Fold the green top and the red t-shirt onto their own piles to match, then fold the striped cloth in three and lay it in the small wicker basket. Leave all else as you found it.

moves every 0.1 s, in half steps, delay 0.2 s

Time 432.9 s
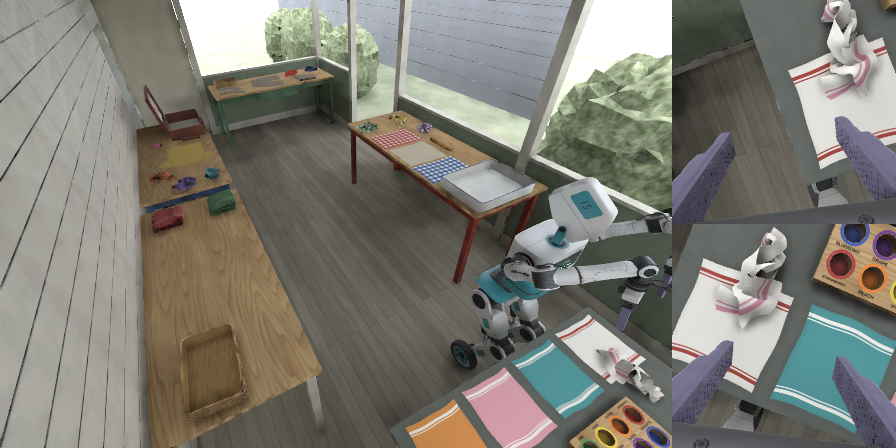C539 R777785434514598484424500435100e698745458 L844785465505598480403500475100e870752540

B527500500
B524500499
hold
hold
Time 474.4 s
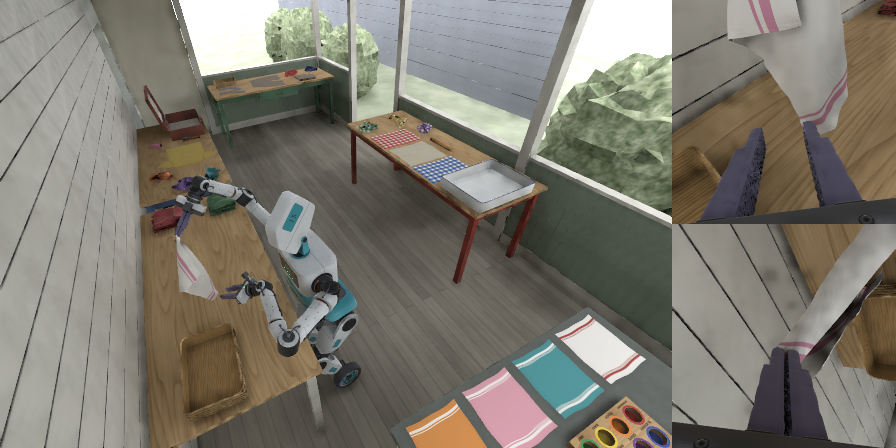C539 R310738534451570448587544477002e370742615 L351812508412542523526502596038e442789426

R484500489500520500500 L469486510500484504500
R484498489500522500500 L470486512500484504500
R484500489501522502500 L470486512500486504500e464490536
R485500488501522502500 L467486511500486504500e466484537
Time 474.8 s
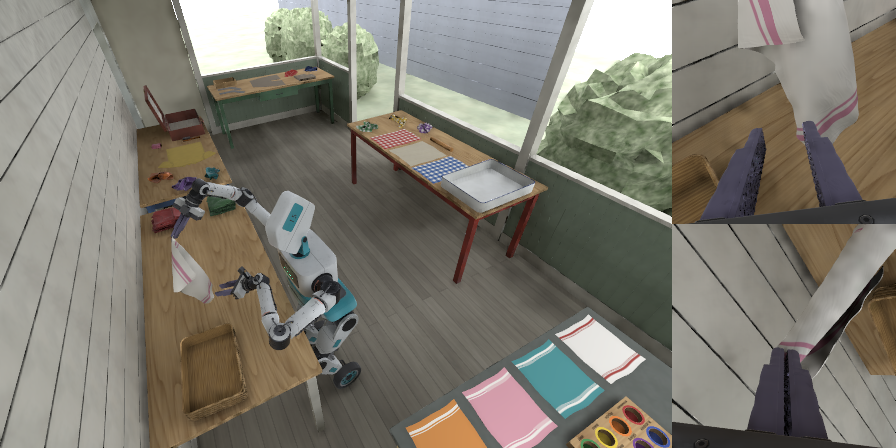C539 R308738531445570456583544466002e371740611 L345809510409540514516501599038e435788432

R485500488498522501500 L469486510500484504500e466488540
R485500488500520500500 L470486512500484504500
R484500489500520500500 L470486512500484504500
R485500488500522500500 L470486512500486504500
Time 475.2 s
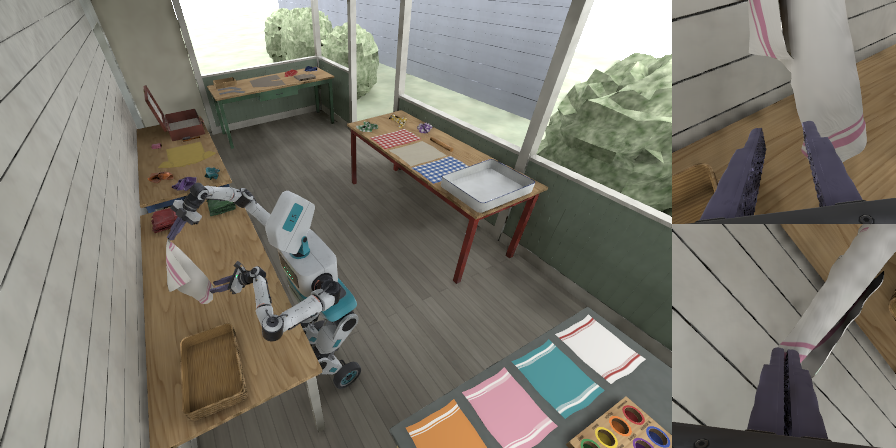C539 R304738529438570466576544452002e373737605 L338806513407537504505501600038e427786440

R487500490500522500500 L470486512500486504500
R487500490500520500500 L470486512500484504500
R485500488498520501500 L470486512500484504500
R485500488499522503500 L470486512500486504500
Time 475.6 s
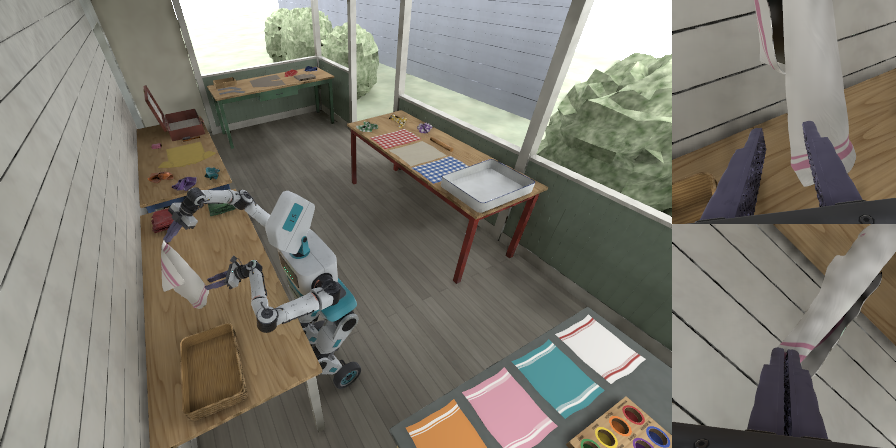C539 R301738526433571476568544441002e374735596 L331803516406534493493501600038e421784450

R488500488501520502500 L471488511500486504500
R493500493500512500500 L483492506
hold
hold
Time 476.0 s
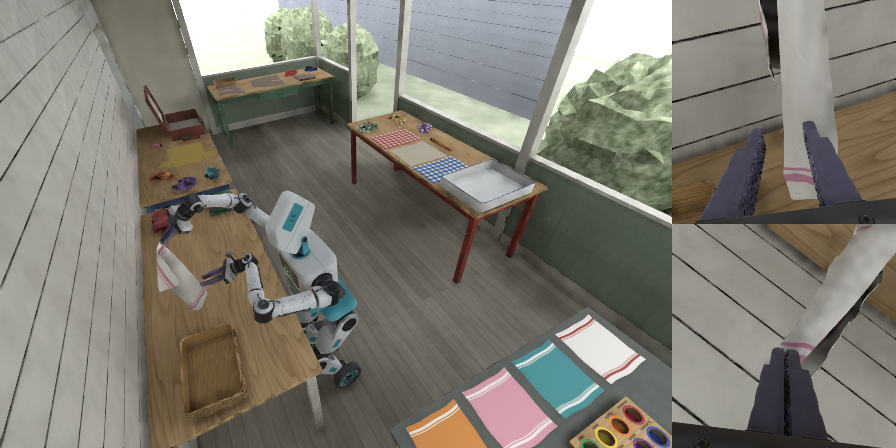C539 R298738524430570487557544431002e375734585 L324800518407531482481500598038e415783461

L500500500500500500500
hold
hold
hold
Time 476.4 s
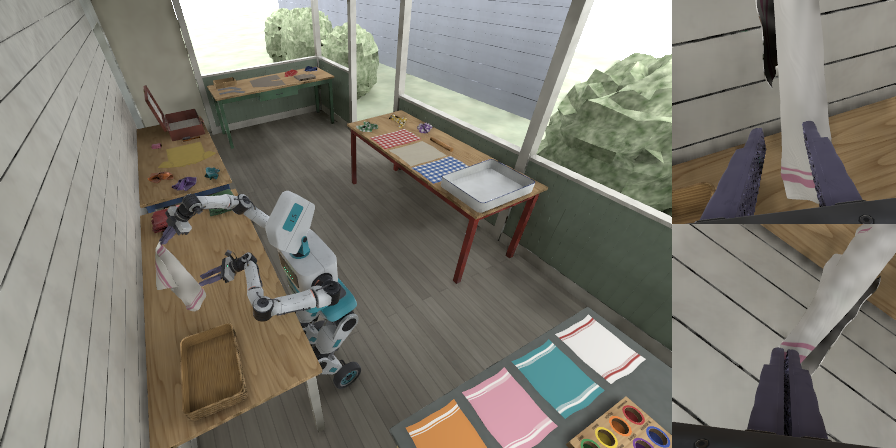C539 R298738524430570488556544430002e375734586 L324800518407531481481500598038e415783461

hold
hold
hold
hold
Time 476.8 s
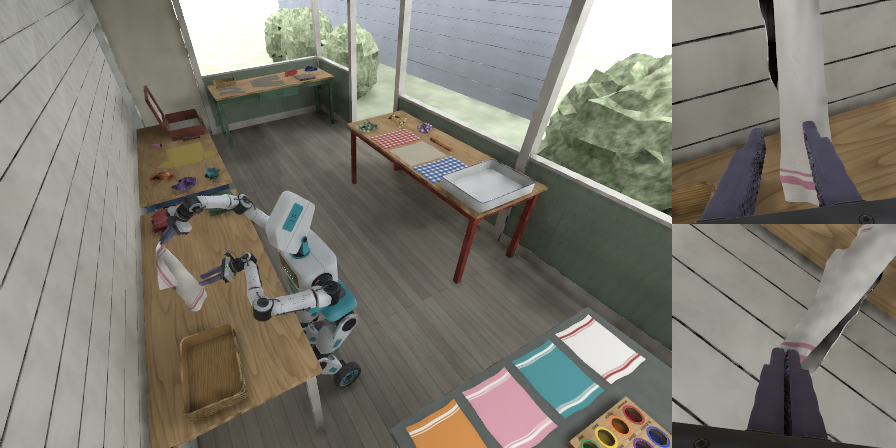C539 R298738524430570488556544430002e375734586 L324800518407531481480500598038e415783461

hold
hold
hold
hold
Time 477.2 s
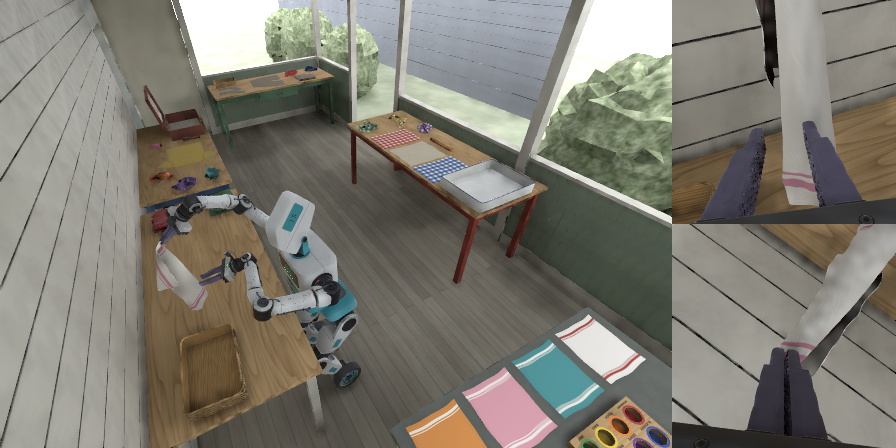C539 R298738524430570488556544430002e375734586 L324800518407531481481500598038e415783461

hold
hold
hold
hold
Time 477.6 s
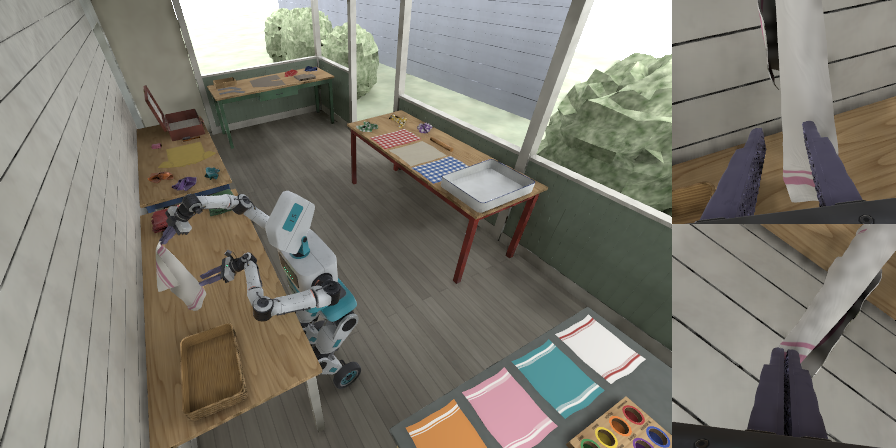C539 R298738524430570488556544430002e375734586 L324800518407531481481500598038e415783461

hold
hold
hold
hold
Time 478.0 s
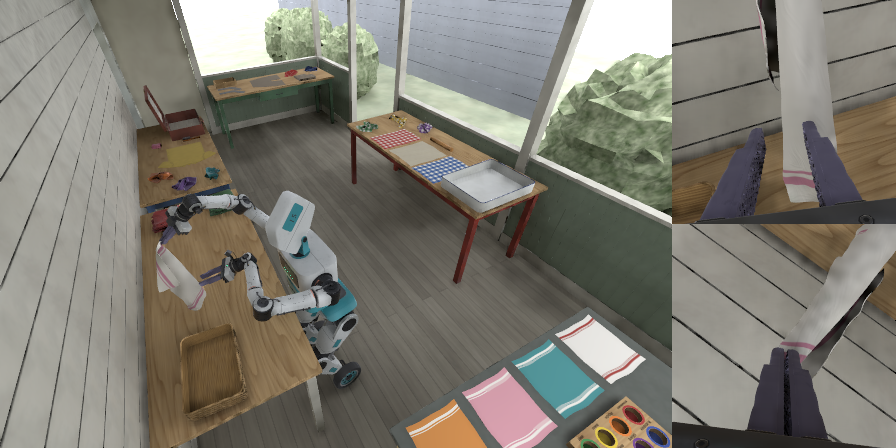C539 R298738524430570488556544430002e375734586 L324800518407531481480500598038e415783461

hold
hold
hold
hold
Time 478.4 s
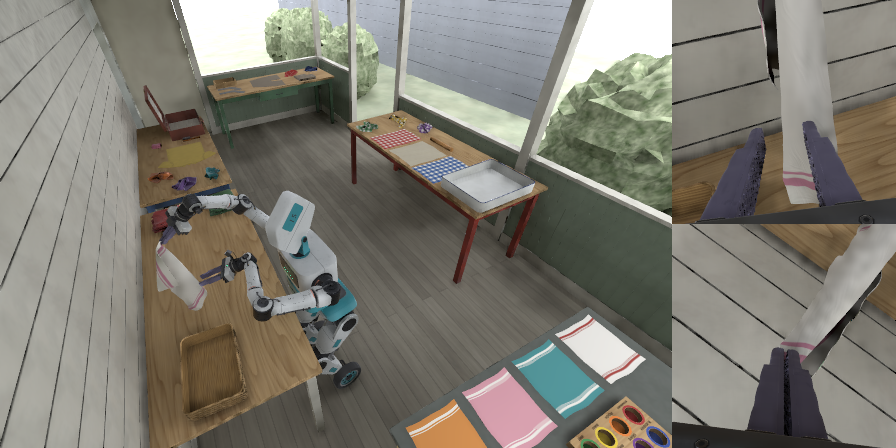C539 R298738524430570488556544430002e375734586 L324800518407531481480500598038e415783461

hold
hold
hold
hold
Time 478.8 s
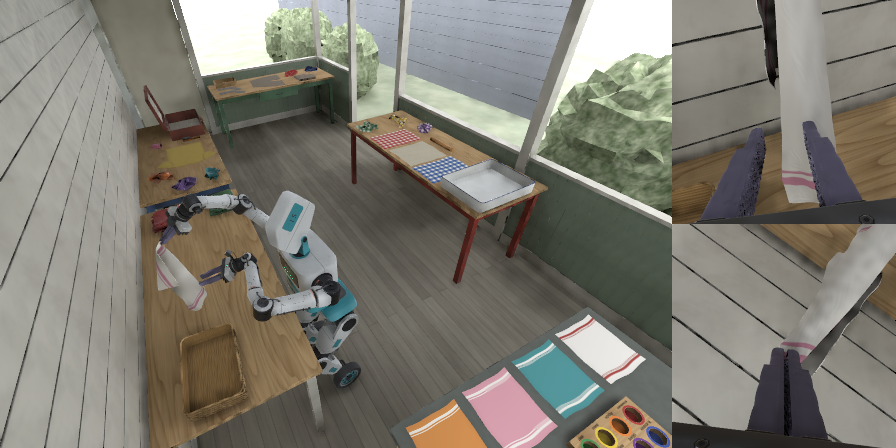C539 R298738524430570488556544430002e375734586 L324800518407531481481500598038e415783461

hold
hold
hold
hold
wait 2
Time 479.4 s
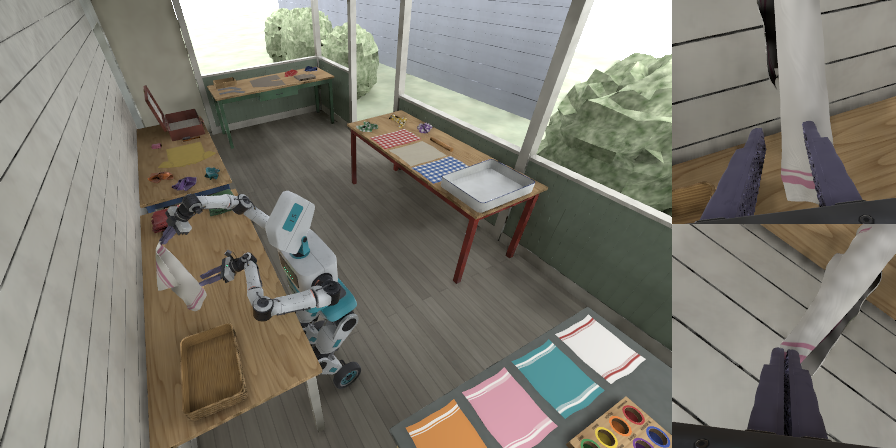C539 R298738524430570488556544430002e375734586 L324800518407531481481500598038e415783461

hold
hold
hold
hold
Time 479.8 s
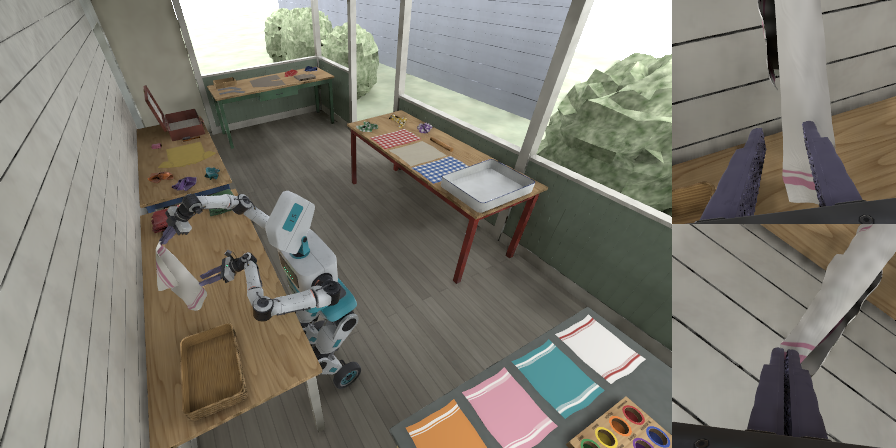C539 R298738524430570488556544430002e375734586 L324800518407531481481500598038e415783461

hold
hold
hold
L478488488e503488498
L455478473
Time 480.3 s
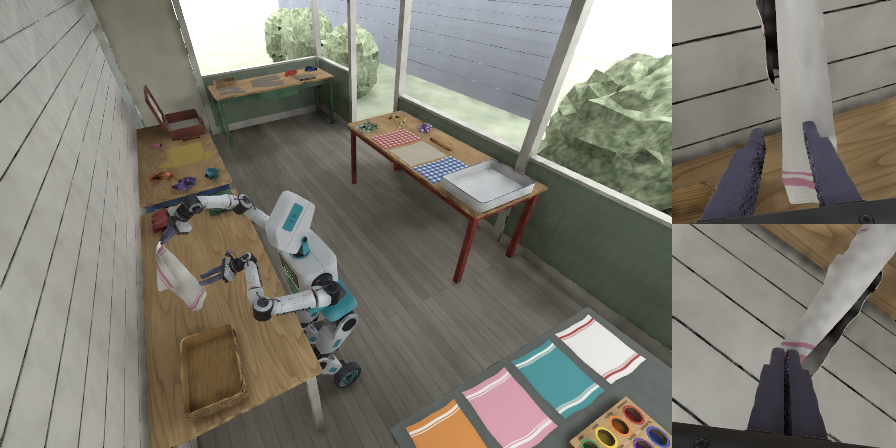C539 R298738524430570488556544430002e375734586 L324800518407531481481500598038e415783461

L445474468
L446474470
L448474469
L450476472
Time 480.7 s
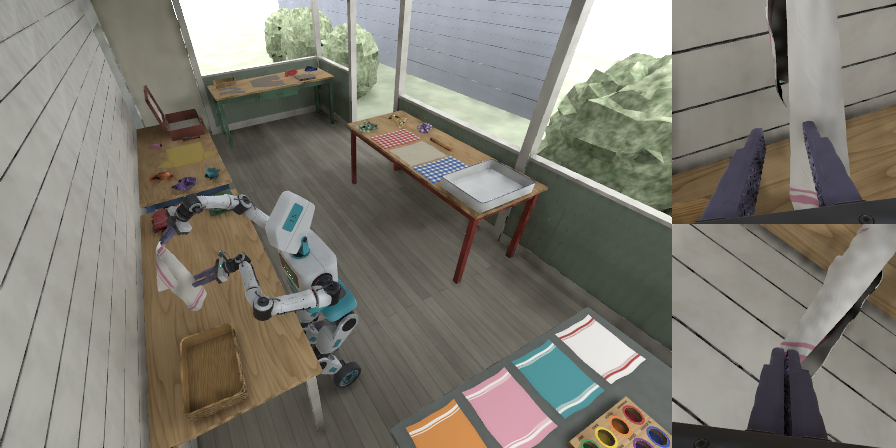C539 R298738524430570488556544430002e375734585 L314796513407531481480500598038e416782461

L461486482
L473498491e498496508
L478506495
L479506496
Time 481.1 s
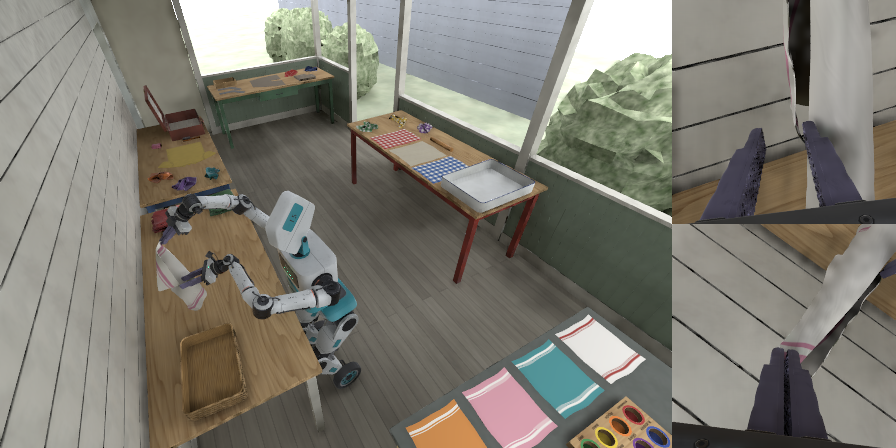C539 R298738524430570488556544430002e375734585 L306792508407531481480500598038e415781463

L479508496
L480508494
L480506494
L479506496
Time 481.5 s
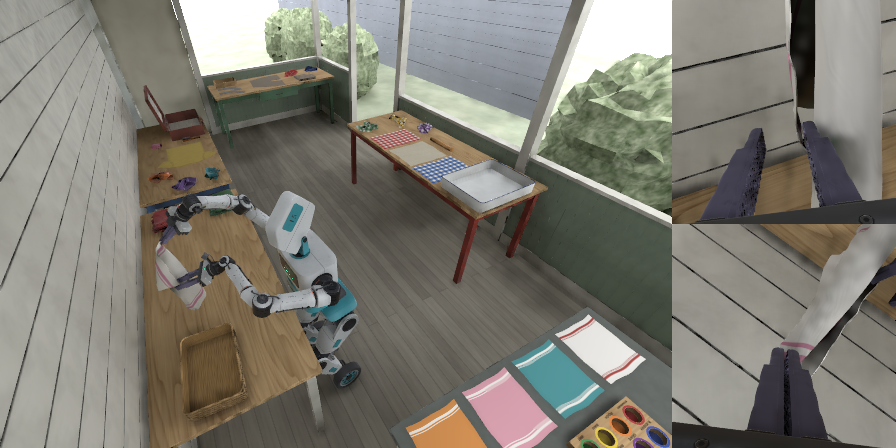C539 R298738524430570488556544430002e375734585 L301793507407531481480500598038e414782465

L478506499
L481506495
L489504497
hold
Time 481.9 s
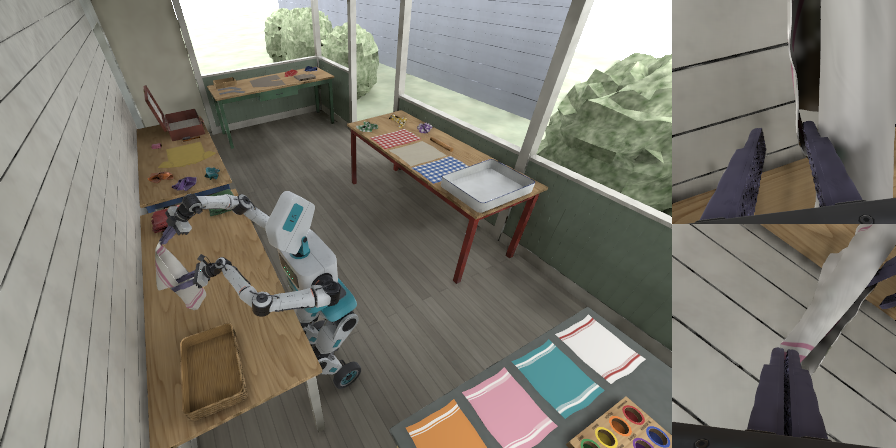C539 R298738524430570488556544430002e375734585 L296795506407531481480500598038e413783468

L500500500
hold
hold
hold
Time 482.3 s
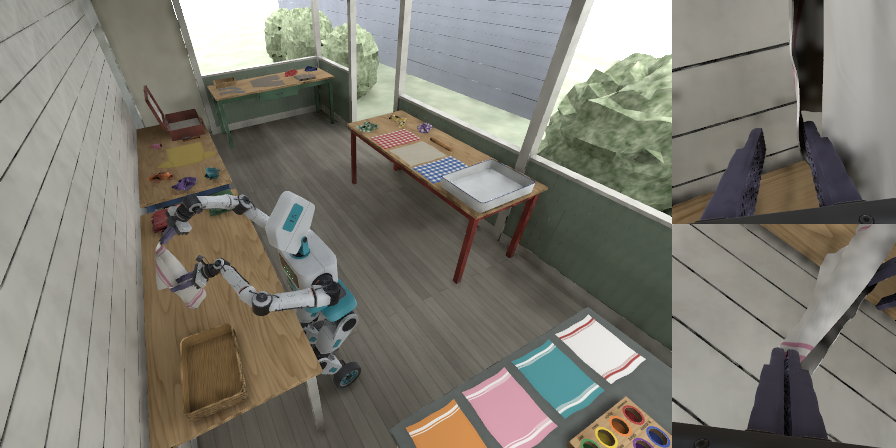C539 R298738524430570488556544430002e375734585 L295795506407531481481500598038e413784468

hold
hold
hold
hold
